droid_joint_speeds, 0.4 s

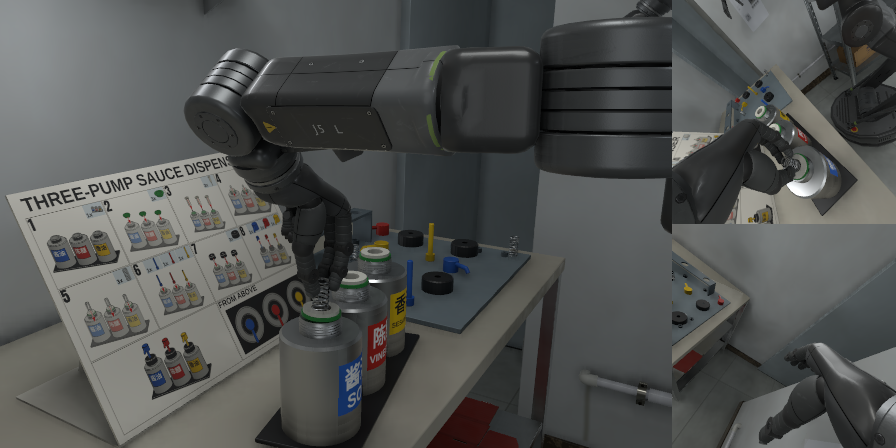R joints -55 145 54 47 138 -66 -31, 628 -315 371, 0 0 -100, 83 56 0, 96, tips 15 -12 123, 21 106 124, 4 106 125, -13 107 122, -28 104 102. L joints 84 130 -87 96 131 -87 -91, 107 580 180, 0 0 -100, -58 82 0, 11, tips 15 -35 124, 24 -61 126, 5 -60 125, -10 -43 56, -22 -42 51. Torso joints 327. Base. Camera -482 796 421, 89 -36 -27, -37 -93 0

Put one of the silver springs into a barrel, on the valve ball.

[0.00, 0.00, 0.00, 0.00, 0.00, 0.00, 0.00, 0.00, 0.000, 0.000, 0.000, 0.000, 0.000, 0.000, 0.000, 0.000, 0.000, 0.000, 0.000, 0.000, 0.000, 0.000, 0.000, 0.03, 0.00, -0.10, 0.00, -0.02, 0.06, -0.04, 0.89, -0.004, 0.024, 0.005, 0.003, -0.016, 0.005, -0.002, -0.009, 0.004, 0.000, 0.000, 0.000, 0.000, 0.000, 0.000, 0.000, 0.000, 0.000, 0.000]
